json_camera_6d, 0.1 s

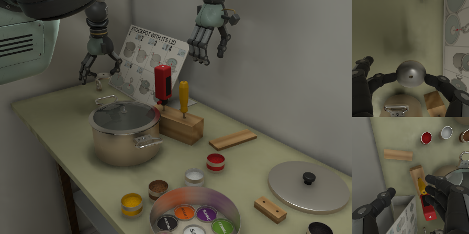R 101 -178 967, 0 88 47, -77 30 -56, 58, tips 0 -39 145, 23 37 146, 0 37 146, -23 37 146. L -265 -152 1229, -1 87 49, 90 -21 39, 48, tips 0 34 131, 23 -78 145, 0 -31 131, -23 -78 145. Base. Camera 588, 0 -88 -47
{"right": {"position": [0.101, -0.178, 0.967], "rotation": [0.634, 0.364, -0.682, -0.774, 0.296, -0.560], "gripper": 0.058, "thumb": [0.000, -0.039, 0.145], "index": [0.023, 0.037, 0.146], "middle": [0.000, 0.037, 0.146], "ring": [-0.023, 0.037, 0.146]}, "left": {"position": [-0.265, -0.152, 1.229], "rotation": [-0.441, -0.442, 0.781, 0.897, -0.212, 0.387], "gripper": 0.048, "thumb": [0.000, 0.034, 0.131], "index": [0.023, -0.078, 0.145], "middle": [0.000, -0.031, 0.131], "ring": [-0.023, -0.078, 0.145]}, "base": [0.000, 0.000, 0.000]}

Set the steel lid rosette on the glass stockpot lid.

{"right": {"position": [0.101, -0.178, 0.967], "rotation": [0.634, 0.365, -0.682, -0.774, 0.297, -0.560], "gripper": 0.058, "thumb": [0.000, -0.039, 0.145], "index": [0.023, 0.038, 0.146], "middle": [0.000, 0.037, 0.146], "ring": [-0.023, 0.038, 0.146]}, "left": {"position": [-0.251, -0.144, 1.187], "rotation": [-0.296, -0.465, 0.835, 0.955, -0.137, 0.262], "gripper": 0.033, "thumb": [0.000, 0.025, 0.128], "index": [0.023, -0.078, 0.145], "middle": [0.000, -0.017, 0.126], "ring": [-0.023, -0.079, 0.145]}, "base": [0.000, 0.000, 0.000]}
